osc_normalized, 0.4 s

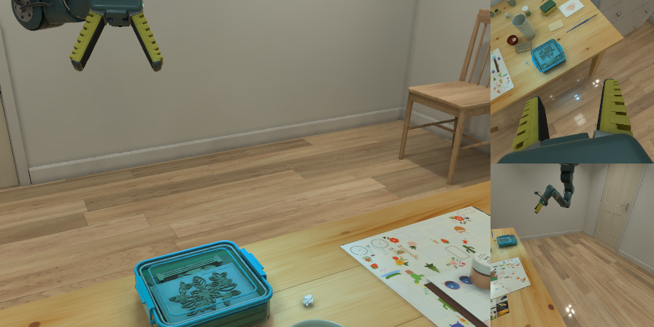R 288 187 276, 58 4 -82, 12 -99 4, 92. Base. Camera 1060 366 448, -92 3 -40, 3 100 0

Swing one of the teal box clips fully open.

[0.000, 0.000, 0.000, 0.000, 0.000, 0.000, -1.00, 0.072, -0.163, 0.060]
